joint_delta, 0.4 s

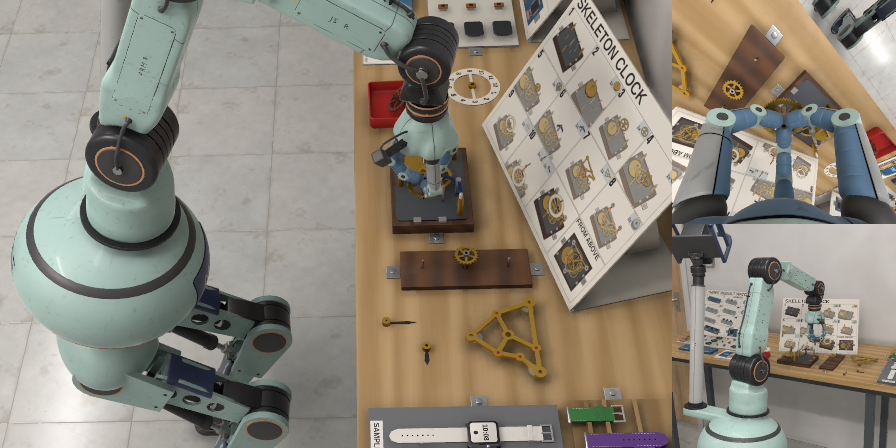R joints 14 4 101 3 64 -116, 412 -101 128, 0 -1 -100, -18 98 -1, 5, tips 0 -10 132, 9 5 132, -9 5 132. Torso joints 148. Base. Camera 302 -1231 1315, -2 66 -75, 100 -2 -4

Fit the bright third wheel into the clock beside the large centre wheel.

R414506529489465654495t500502499i497497497m504498497 B500500500
